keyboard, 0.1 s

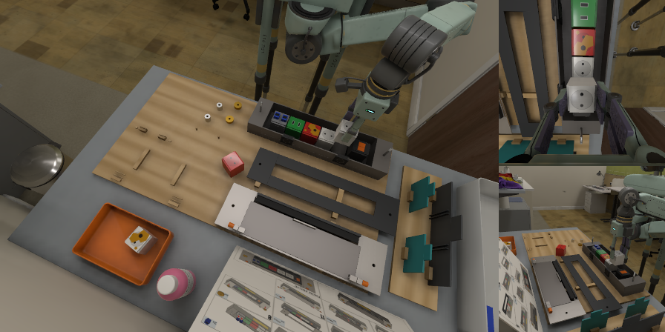R 281 503 350, 0 100 0, 37 0 93, 44. Base. Camera 624, 3 90 42, 100 -4 0

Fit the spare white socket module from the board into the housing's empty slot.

> d1 x5
